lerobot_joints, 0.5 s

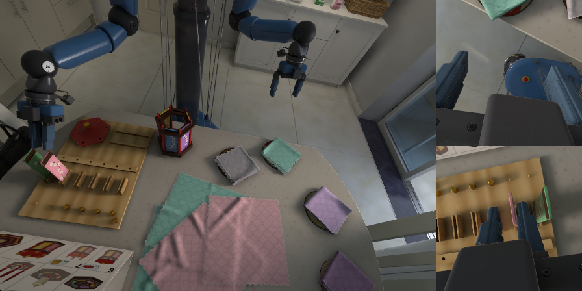R joints 36 8 88 16 -58 -25, 546 -493 198, 62 -16 -77, -26 -97 0, 22. L joints 29 -14 126 7 -99 -27, 365 339 243, 26 0 -97, 0 -100 0, 94. Torso joints 816. Base. Camera 965 -120 768, -55 22 -81, 16 98 15
{"right_j1.pos": 36.2, "right_j2.pos": 7.8, "right_j3.pos": 87.7, "right_j4.pos": 16.0, "right_j5.pos": -58.4, "right_j6.pos": -24.8, "right_grip.pos": 23, "left_j1.pos": 28.7, "left_j2.pos": -13.5, "left_j3.pos": 126.4, "left_j4.pos": 7.2, "left_j5.pos": -99.5, "left_j6.pos": -26.9, "left_grip.pos": 100, "t1.pos": 816.4, "forward.pos": 0.0, "left.pos": 0.0, "turn_left.pos": 0.0}

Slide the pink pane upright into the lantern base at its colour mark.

{"right_j1.pos": 36.5, "right_j2.pos": 8.1, "right_j3.pos": 85.6, "right_j4.pos": 16.7, "right_j5.pos": -57.0, "right_j6.pos": -26.2, "right_grip.pos": 23, "left_j1.pos": 28.6, "left_j2.pos": -13.5, "left_j3.pos": 126.4, "left_j4.pos": 7.2, "left_j5.pos": -99.5, "left_j6.pos": -26.8, "left_grip.pos": 100, "t1.pos": 816.4, "forward.pos": 0.1, "left.pos": 0.0, "turn_left.pos": 0.0}
